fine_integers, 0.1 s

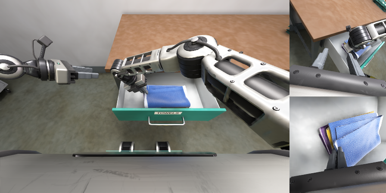R 426 -4 717, 0 -54 -84, -1 -84 54, 3. L 410 223 884, 49 -66 -57, -69 -69 20, 53. Base. Head 0 58. Camera 109 0 1177, 53 0 -85, 0 -100 0
42599,-436,71721,25704,-101,-25,278,41008,22252,88409,22670,-8056,10405,5348,0,0,0,-7,10111

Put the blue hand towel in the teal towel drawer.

42889,-437,72221,25704,-134,87,0,40994,22272,88395,22690,-8078,10386,5348,-16,-4,-3,-24,10099
